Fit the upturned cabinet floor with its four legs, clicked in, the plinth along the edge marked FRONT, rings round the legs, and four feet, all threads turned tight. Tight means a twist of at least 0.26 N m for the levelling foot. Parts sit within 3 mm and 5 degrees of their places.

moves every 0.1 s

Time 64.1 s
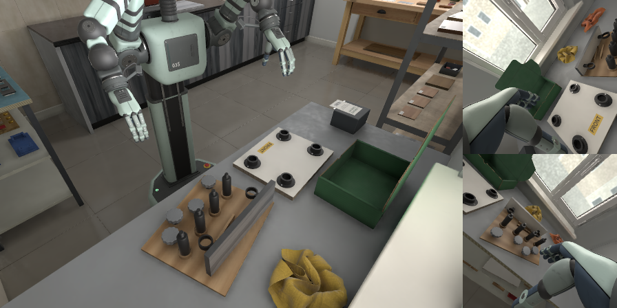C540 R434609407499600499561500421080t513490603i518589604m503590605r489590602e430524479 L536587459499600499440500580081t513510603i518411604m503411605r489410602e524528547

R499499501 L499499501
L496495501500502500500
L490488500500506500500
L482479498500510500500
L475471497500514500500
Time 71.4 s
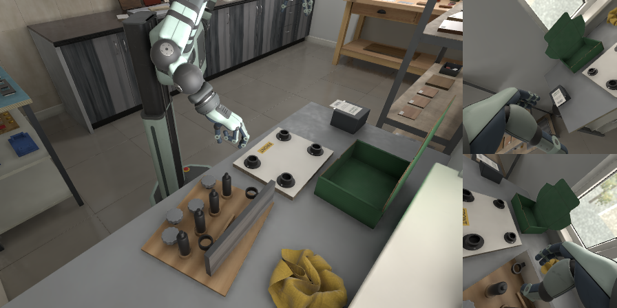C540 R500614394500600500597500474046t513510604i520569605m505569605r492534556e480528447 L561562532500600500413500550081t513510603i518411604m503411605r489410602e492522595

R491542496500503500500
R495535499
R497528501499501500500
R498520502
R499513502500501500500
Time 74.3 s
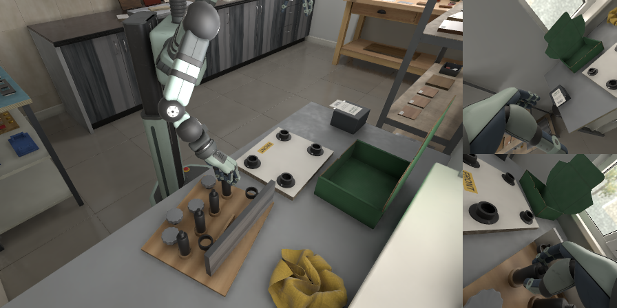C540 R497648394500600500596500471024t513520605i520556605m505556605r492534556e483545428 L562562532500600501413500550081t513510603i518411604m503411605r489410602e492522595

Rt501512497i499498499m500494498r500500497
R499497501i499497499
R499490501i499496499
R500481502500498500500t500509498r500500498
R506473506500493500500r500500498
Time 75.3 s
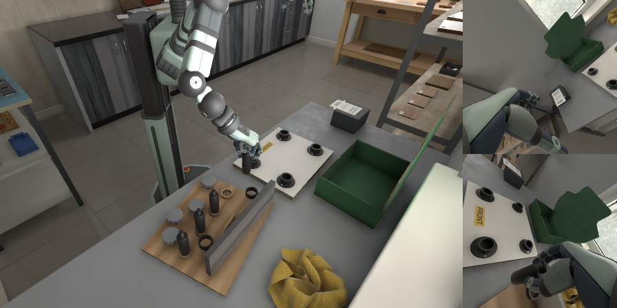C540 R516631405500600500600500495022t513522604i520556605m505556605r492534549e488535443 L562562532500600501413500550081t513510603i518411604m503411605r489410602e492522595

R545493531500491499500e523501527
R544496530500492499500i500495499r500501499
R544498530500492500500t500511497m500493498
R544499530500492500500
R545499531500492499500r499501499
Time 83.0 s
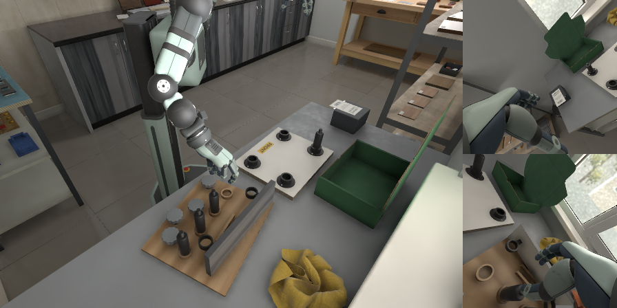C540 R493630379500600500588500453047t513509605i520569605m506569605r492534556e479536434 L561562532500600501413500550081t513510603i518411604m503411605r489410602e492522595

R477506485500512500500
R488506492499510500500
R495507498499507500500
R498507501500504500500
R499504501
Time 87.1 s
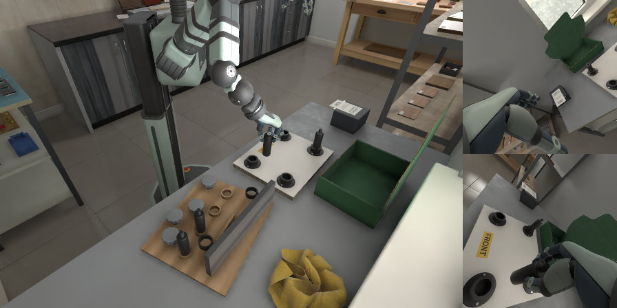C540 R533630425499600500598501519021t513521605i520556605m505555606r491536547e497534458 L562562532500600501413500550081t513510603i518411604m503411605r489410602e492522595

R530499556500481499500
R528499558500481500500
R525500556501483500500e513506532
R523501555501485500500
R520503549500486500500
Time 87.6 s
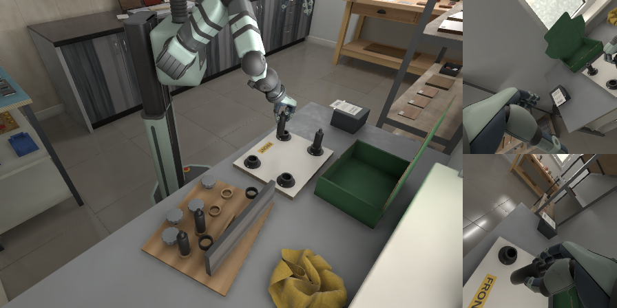C540 R548630455500600500587500550021t513522605i520556605m505555606r491536547e503536475 L562562532500600501413500550081t513510603i518411604m503411605r489410602e492522595

R516506540500486499500
R511508529501487499500
R506508517501489500500
R502508507500493500500
R500507502500496499500
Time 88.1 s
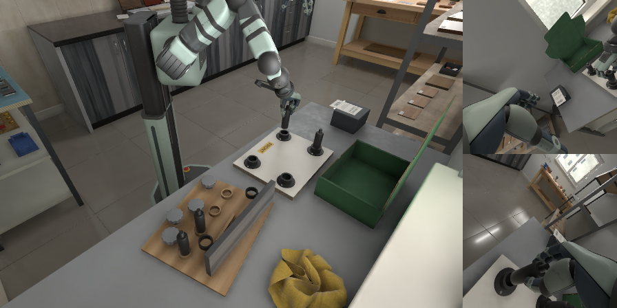C540 R554635469500600500574500567021t513522605i520556605m505555606r491536547e507540480 L562562532500600500413500550081t513510603i518411604m503411605r489410602e492522595

R499505501500498499500
hold
hold
hold
Rt500513496
hold
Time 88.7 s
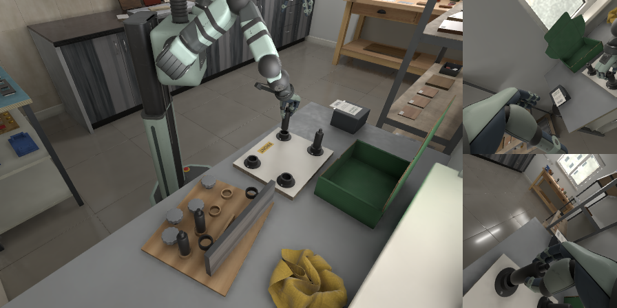C540 R554636469500600500573500568021t513522604i520556605m505555606r491536547e508541479 L562562532500600500413500550081t513510603i518411604m503411605r489410602e492522595

R499499499
hold
hold
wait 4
R500504500501500501500
R501508499502500501500
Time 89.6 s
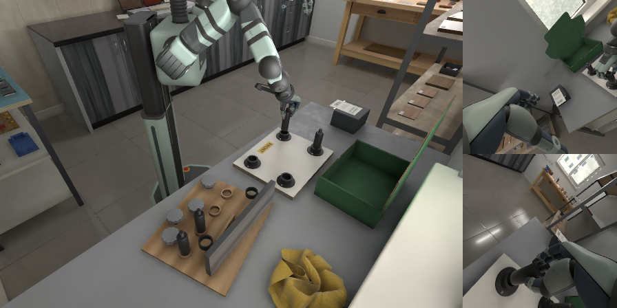C540 R555637468499600501573500568021t512522604i520556605m505555606r491536547e509542478 L562562532500600500413500550081t513510603i518411604m503411605r489410602e492522595

R500508499
R499505500
R499504501
R499505501
R499506501
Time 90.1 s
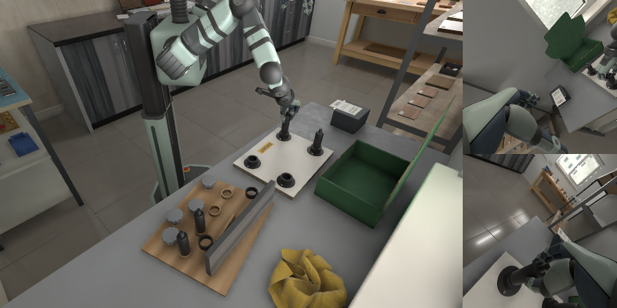C540 R555641468499600502573499568021t512522604i520556605m505555606r491536547e511544476 L562562532500600500413500550081t513510603i518411604m503411605r489410602e492522595

R499506501
R499503500
hold
hold
hold
R499504501t501519495i499490497m499490496
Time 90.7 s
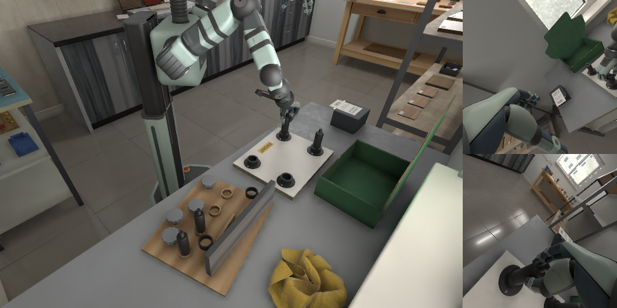C540 R555642468499600502573499568021t512522604i520556605m505555606r491536547e511545476 L562562532500600500413500550081t513510603i518411604m503411605r489410602e492522595

R499509501t502521494i499489497m499489496
R499511500m500488495
R499511500
R499512500m500489496
R498515500t502522493
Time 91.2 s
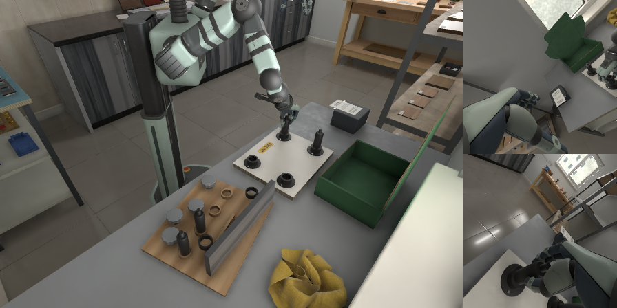C540 R555645468501600502573498568020t513522604i520555605m505554605r491536547e513547475 L561561533500600500413500550081t513510603i518411604m503411605r489410602e492522595

R498517500
hold
R498511499
R498506499
R498502500
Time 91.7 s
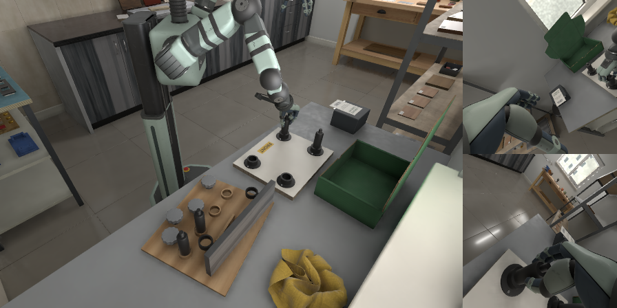C540 R555645468500600502573499568020t513521604i520555605m505554605r491536547e513548475 L562562532500600500413500550081t513510603i518411604m503411605r489410602e493522595

R498499500
hold
R498500500
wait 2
R499501500t501517496i499493498m500492497
Rt500506499i500497499m500497499
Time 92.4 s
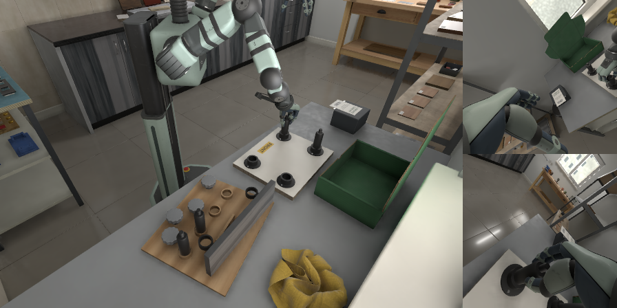C540 R555645468499600502573499568021t513521605i521555605m505554605r491536547e512547475 L562562532500600500413500550081t513510603i518411604m503411605r489410602e492522595

Rt500499500i500501500m500501500
hold
R498499500i500501500m500501500
R498495500t500499500i500501500m500501500
R499486500t500497500i500503500m500503500
R499476500500501500500t500494500i499507500m500508500r500499502e492488507
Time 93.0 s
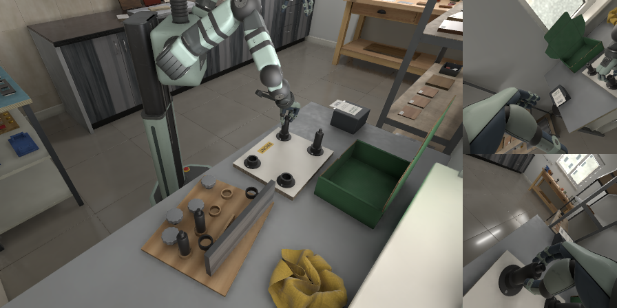C540 R555643468499600502573499568026t513519605i521558605m505557606r491536547e511545476 L562562532500600500413500550081t513510603i518411604m503411605r489410602e492522595

R496470496500507500500t500492500i499509500m500510500r500499504e487483510
R493469489500513500500t500492500i500509500m500510500r500499504
R487474473499518500500t500495500r500499505
R480480457499521500500i500503500r500499505
R475488446500521500500
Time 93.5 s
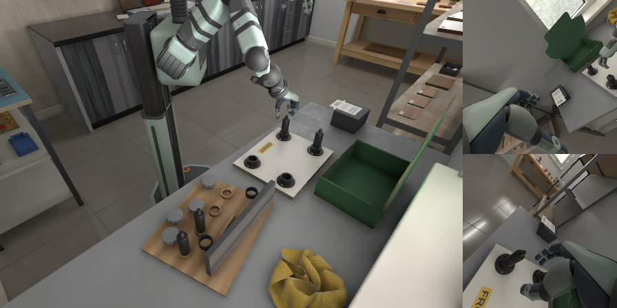C540 R548628454500600501590499544047t512510605i520569605m505569606r491534554e502535477 L562562533500600500413500550081t513510603i518411604m503411605r489410602e492522595

R473495443500520501500
R472499443499521501500
R470499445499522500500r500500501e493498476
R467499446499522500500
R463499445499523500500
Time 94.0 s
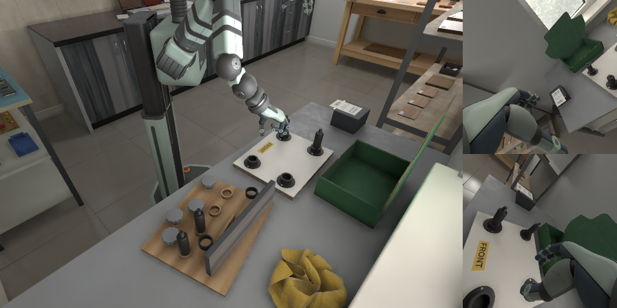C540 R532628424500600501600500506047t512509605i520569605m505569606r491534555e497532462 L562562532500600500413500550081t513510603i518411604m503411605r489410602e492522595

R461499445499522500500
R460499446500521500500
R460499447500520501500
R459499448499519501500
R457499448499518500500
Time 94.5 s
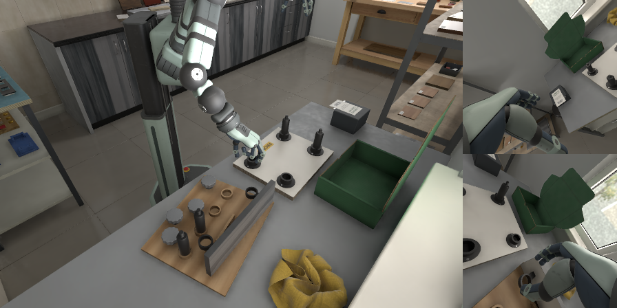C540 R511628395500600501595501468047t512509605i520569605m505569606r491534556e487532446 L562562532500600500413500550081t513510603i518411604m503411605r489410602e492522595

R456499450499517500500
R455500450499516500500
R456500451499515500500
R458502452499516500500
R461504456499517500500
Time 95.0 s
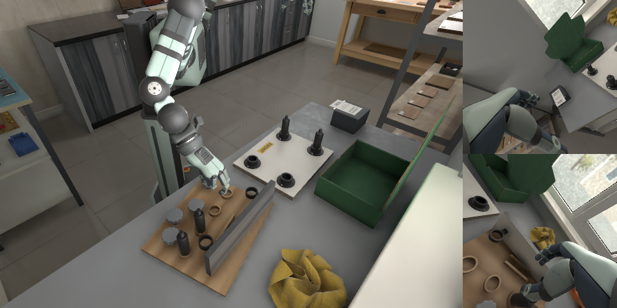C540 R487629368500600501581500441047t512509605i520569605m505569606r491534556e474537431 L561562532500600501413500550081t513510603i518411604m503411605r489410602e492522595

R470506466499517500500
R478506477499516500500
R487505488500514500500
R493506495500511500500
R498506499499506500500
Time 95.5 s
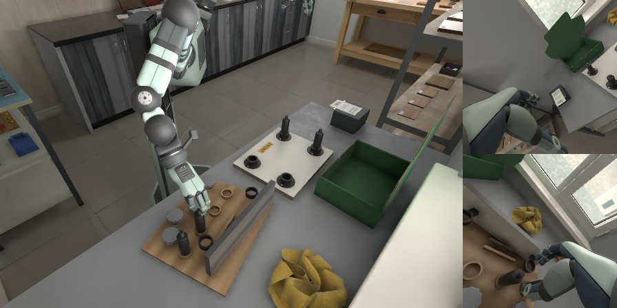C540 R479633359500600501564500423047t512509605i520569605m505569606r491534556e471541426 L562562532500600500413500550081t513510603i518411604m503411605r489410602e492522595

R499506500499503500500
R499504501
R499501501
R499499501500500500500
hold
R500500502t500502500i500498500m500498500
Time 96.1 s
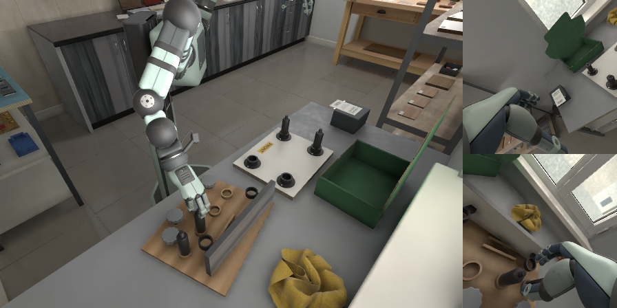C540 R479634358500600500562500422047t512509605i520569605m505569606r491534556e472541425 L562562532500600501413500550081t513510603i518411604m503411605r489410602e492522595

R500508503t500505500i500495500m500494500
R499518503
R499525503t500504500i500495500m500494500
R499526503t500504500i500495500m500494500
R499522502t500504500i500495500m500494500
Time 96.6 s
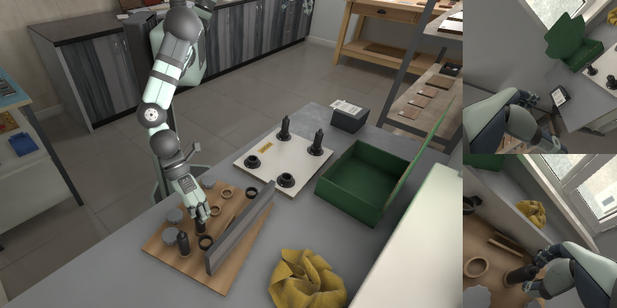C540 R479644359500600500563500422035t513515605i520563605m505561606r491534556e472546421 L562562532500600501413500550081t513510603i518411604m503411605r489410602e492522595

R499516502t500504500i500494500m500494500
R499507501t500505500i500494500m500494500
Rt500505500i500494500m500494500
R499498501t500505500i500494500m500494500
Rt500503499i500498499m500498499
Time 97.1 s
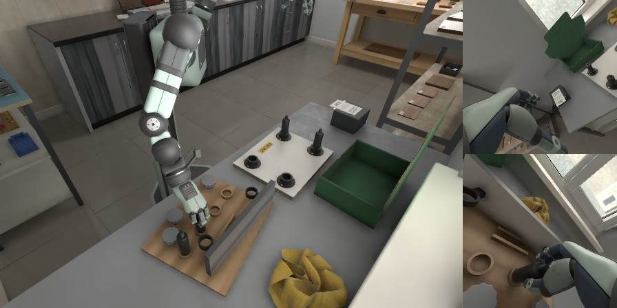C540 R479648359500600500563500422023t513519605i520555606m505554606r491534556e472549419 L562562532500600500413500550081t513510603i518411604m503411605r489410602e492522595

R499497501t501508498i499497499m500497498r500500499
Rt501514496i499495498m500495497r500500497
Rt501515496i499493498m500494497
Ri499492498
Rm500493497r500500498
Rt501513497r500500498
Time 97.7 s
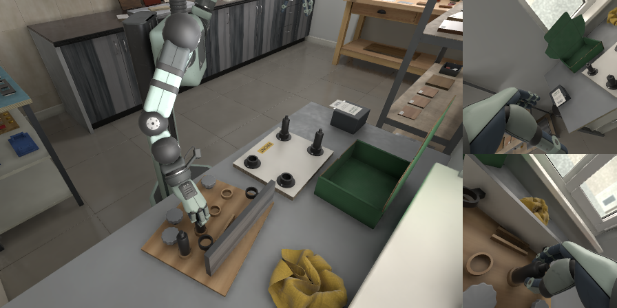C540 R479648359500600500563500422021t513521604i520555606m505553605r491534553e472549420 L562562532500600501413500550081t513510603i518411604m503411605r489410602e492522595

Rr500500498
Rr500500498
R499499502
Rr500501498
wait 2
R499489502m500494498r500501498
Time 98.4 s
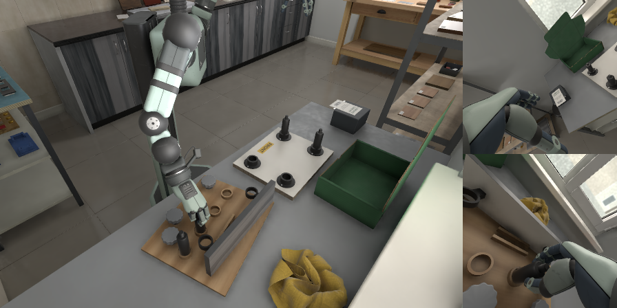C540 R479648360500600500563500422021t513520604i520555606m505553605r491535549e472549420 L562562532500600501413500550081t513510603i518411604m503411605r489410602e492522595

R500479502500499500500
R502470503500494500500
R505465506500489500500
R513461511500485500500
R522462516500483500500
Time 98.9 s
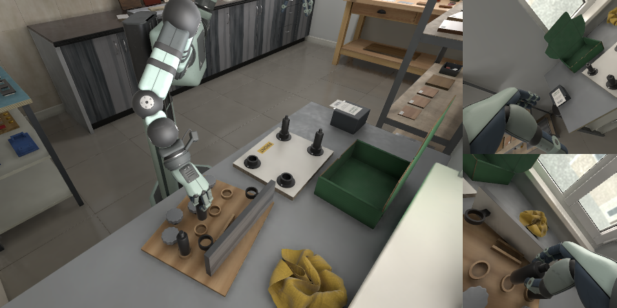C540 R482633362500600500573500432021t513520604i520555606m506553605r491536547e472541426 L561562532500600501413500550081t513510603i518411604m503411605r489410602e492522595

R531467522500483500500
R536474527500484500500
R540482530500485500500
R541488531501487500500e521495519
R542493531501488500500
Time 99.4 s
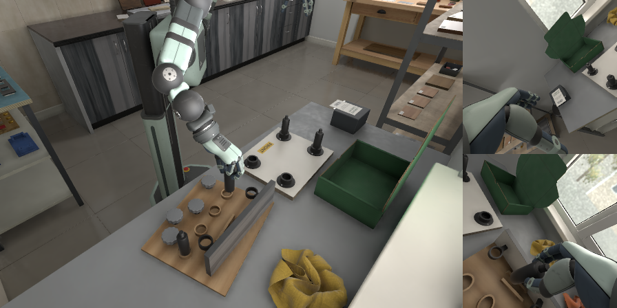C540 R502620375499600500589500455021t513520604i520555606m506553605r491536547e479534437 L562562532500600501413500550081t513510603i518411604m503411605r489410602e492522595

R543496531500489499500
R542498530500491499500
R541500531500491500500
R542503532500490500500
R542505531500489499500
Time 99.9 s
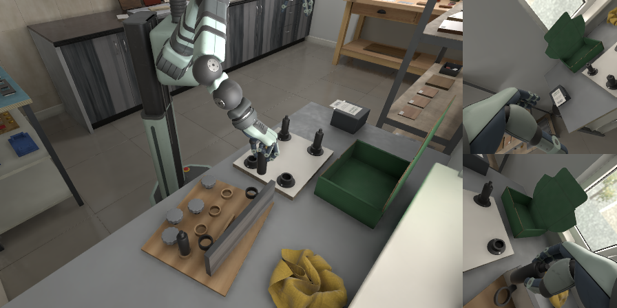C540 R526620391499600500596501473021t513520604i520555606m506553605r491536547e490534447 L562562532500600501413500550081t513510603i518411604m503411605r489410602e492522595

R541509530500487499500
R538514528500486500500
R532518524500486500500
R524521518500486499500
R514521512500488499500
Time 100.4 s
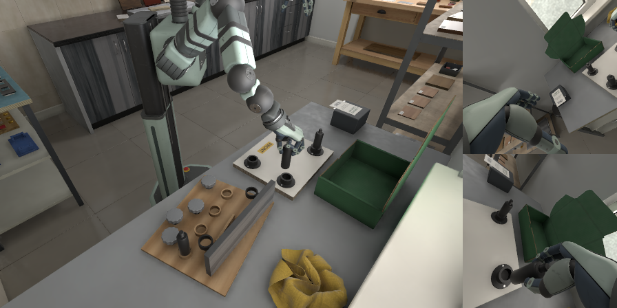C540 R545629404500600500600500498021t513520604i520555606m506553605r491536547e499540449 L562562532500600500413500550081t513510603i518411604m503411605r489410602e492522595

R506519507500490499500
R501514503500493500500
R499510501
R499504502500499500500
hold
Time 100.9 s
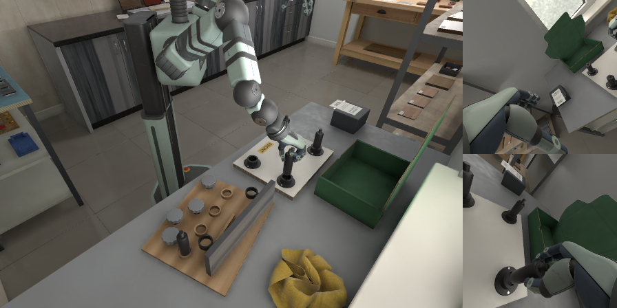C540 R547636406500600500600500508021t513520604i520555606m506553605r491536547e501545445 L562562532500600501413500550081t513510603i518411604m503411605r489410602e492522595

hold
hold
hold
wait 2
R500503500501500501500
R501507498502500502500
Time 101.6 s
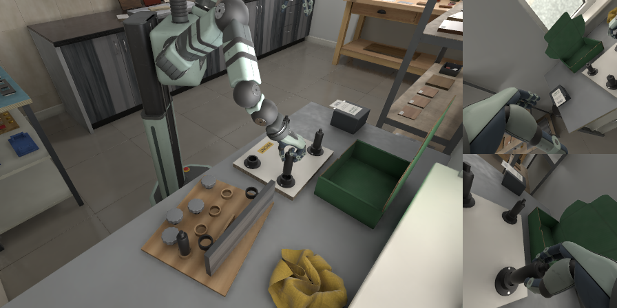C540 R547637406499600501600501508021t513520604i520555606m506553605r491536547e501546444 L562562532500600500413500550081t513510603i518411604m503411605r489410602e492522595

R501508498
R500505500
R499504502
R499504502
R499505501
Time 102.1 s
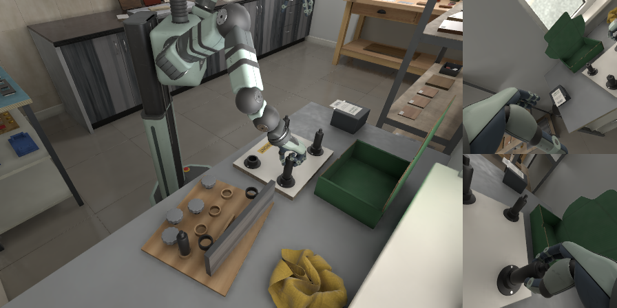C540 R547641405498600502600502508021t513520604i520555606m506553605r491536547e502549443 L562562532500600501413500550081t513510603i518411604m503411605r489410602e492522595

R499505501
R499503501
hold
hold
hold
R499503501t502519495i499489497m499491497
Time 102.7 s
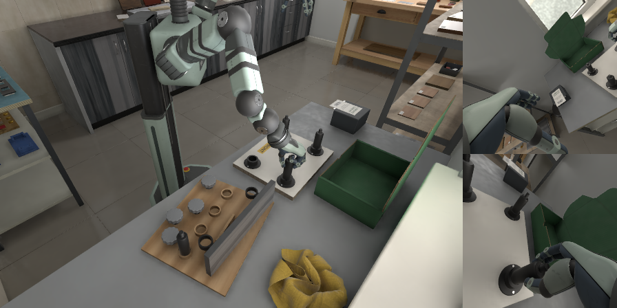C540 R547642405498600502600502508021t513520604i520555606m506553605r491536547e503550442 L562562532500600501413500550081t513510603i518411604m503411605r489410602e492522595

R499508501t503522493i498488496m499490496r500501500
R499511500m499489496
R499511501t503522493i498488496m500490496
R498511501
R498514501t502523493
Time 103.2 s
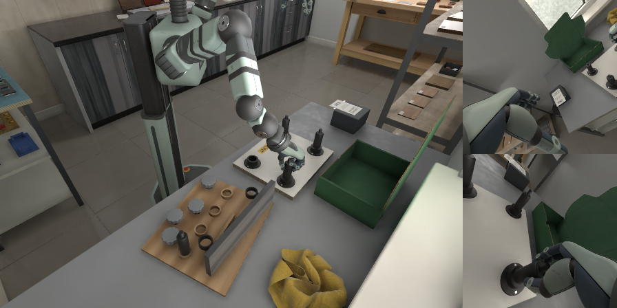C540 R547646405499600501600501509020t514520604i520554605m505552605r491537547e504552441 L561561533500600500413500550081t513510603i518411604m503411605r489410602e492522595

R498516501
hold
R498510500
R497505500
R497501500
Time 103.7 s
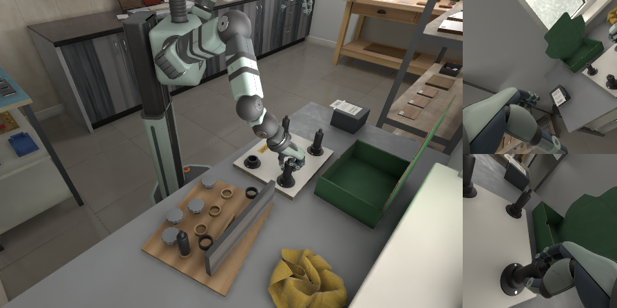C540 R548646405498600501600501509020t513520604i521554605m505552605r491537547e504552441 L561562533500600500413500550081t513510603i518411604m503411605r489410602e493522595

R498499501
R498499501t501523493m499490496
R498499501
hold
hold
Rt501517496i498491498m500492497
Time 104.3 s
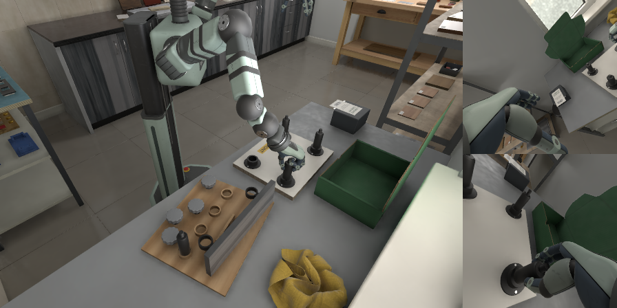C540 R547645405498600502600502509021t513520605i520555606m504552605r491537547e503552441 L562562532500600501413500550081t513510603i518411604m503411605r489410602e492522595

R498500501t500506499i499497499m500497499
Rt500499500i500500499m500501500
R499500501i500500499
R499498501t500499500i500501500m500501500
R499495501t500499500
R499485501t500497500i500503500m500503500
R499475501500501500500t500495500i500506500m500508500r500499502e498489509
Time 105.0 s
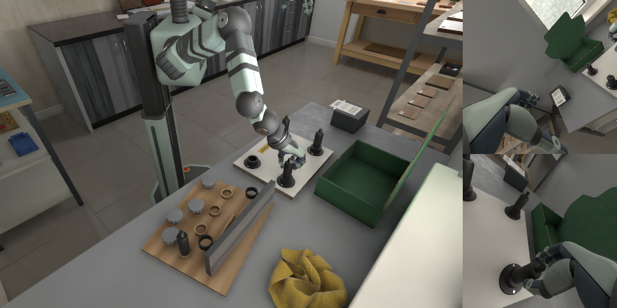C540 R547641405498600502600502508027t513517605i521558605m504555606r491536547e503550442 L562562532500600501413500550081t513510603i518411604m503411605r489410602e492522595

R496469499499506500500t500492500i500509500m501512500r500498505
R492470496499512500500t500492500i499510500m501512500r500498505
R484472489499517500500r500499505
R474477480500519500500t499498500r500499504
R465482473500518500500i500501500
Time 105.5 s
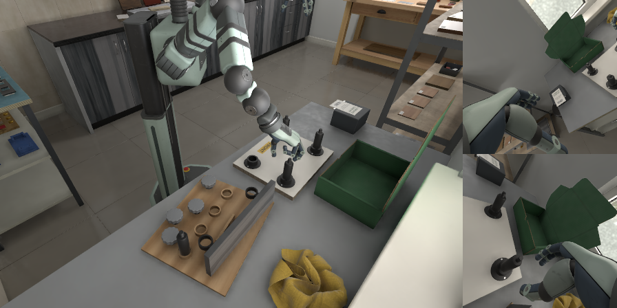C540 R539628398498600502598502482047t513509605i520569605m505569606r491534554e498540448 L562562532500600500413500550081t513510603i518411604m503411605r489410602e492522595

R460487468499517500500
R458491466499515500500
R457493466499513500500
R457496466500512500500
R457497466499512500500r500500501
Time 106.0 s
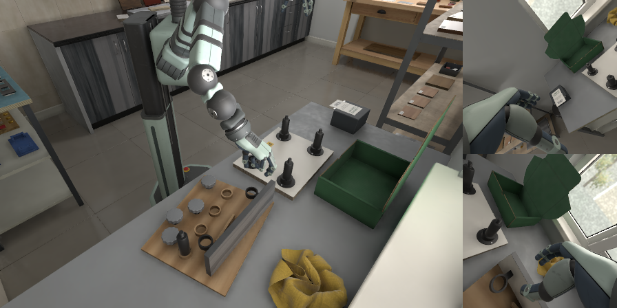C540 R516624380499600501590502457047t512509605i520569605m505569606r491534555e488536441 L562562532500600500413500550081t513510603i518411604m503411605r489410602e492522595

R457499466499514500500
R457499466499515500500
R456499466500513500500
R457499465500511500500
R457501465499511500500
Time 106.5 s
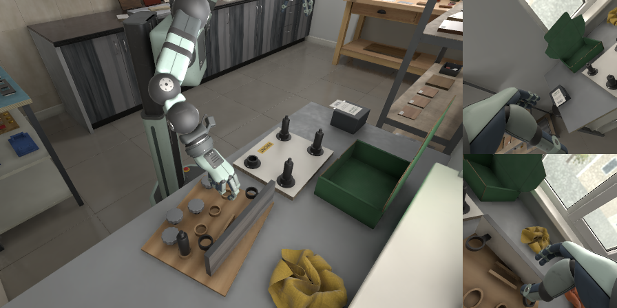C540 R493624361499600501577501437047t512509605i520569605m505569606r491534556e477539430 L562562532500600500413500550081t513510603i518411604m503411605r489410602e492522595

R457502466499512500500
R457504467499514500500
R459507468499516500500
R467510475499516500500
R475511482499516500500
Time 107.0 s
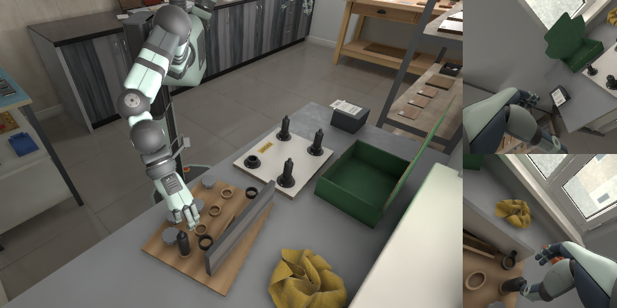C540 R473629345500600501557501418047t512509605i520569605m505569606r491534556e467545421 L561562532500600501413500550081t513510603i518411604m503411605r489410602e492522595

R485511489499514500500
R492509495499510500500
R496509499500507500500
R498508501
R499504501500501500500
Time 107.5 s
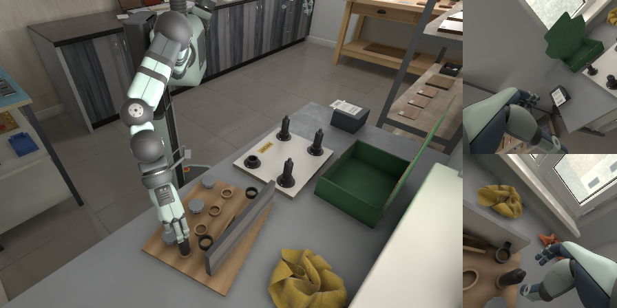C540 R470634342500600501545501411047t512509605i520569605m505569606r491534556e467548419 L562562532500600500413500550081t513510603i518411604m503411605r489410602e492522595

hold
hold
hold
R500508503t500502500i500498500m500498500
R500518504t500505500i500495500m500495500
R499526503i500495500m500495500
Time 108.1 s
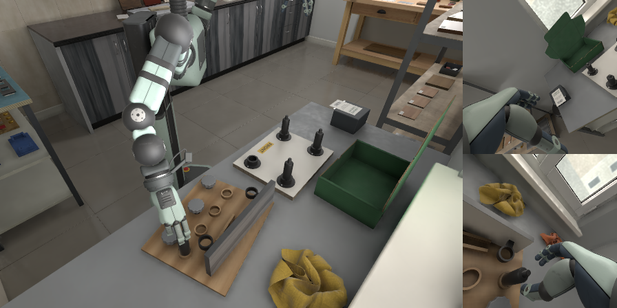C540 R470638343499600500545501411044t512511605i520567605m505567606r491534556e467550418 L562562532500600500413500550081t513510603i518411604m503411605r489410602e492522595

R499526502t500505500i500495500m500494500
R499522502t500504500i500495500m500494500
R499515502t500504500i500495500m500494500
R499507502t500504500i500495500m500494500
R499501502t500505500i500495500m500494500
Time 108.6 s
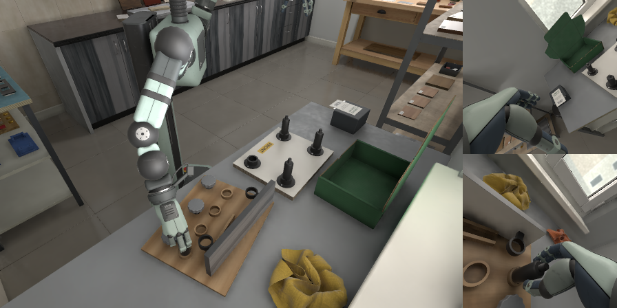C540 R470648343500600500545501411029t513517605i520559605m505558606r491534556e467555415 L562562532500600501413500550081t513510603i518411604m503411605r489410602e492522595

Rt500505500i500495500m500494500
Rt500505500i500495500m500494500
R500498501t500502499i500499500m500498499
R499497501t501507498i499498499m500497498r500500499
R499498501t501513497i499496498m500495497r500500497
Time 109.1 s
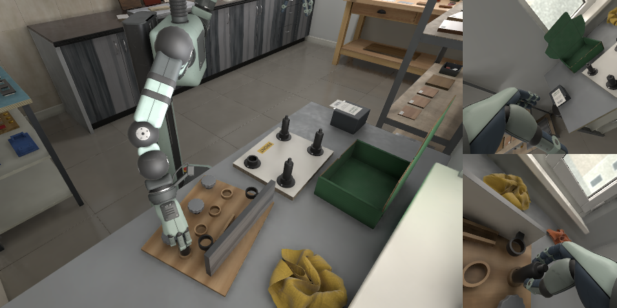C540 R470648343500600500545501411023t513519605i520556606m505554606r491534556e467555415 L562562532500600501413500550081t513510603i518411604m503411605r489410602e492522595

Rt501515496i499494498m500494497
Rt501513497
Rt501513497i499493499m500494498r500500498
R499497501r500500498
R499490501r500500498
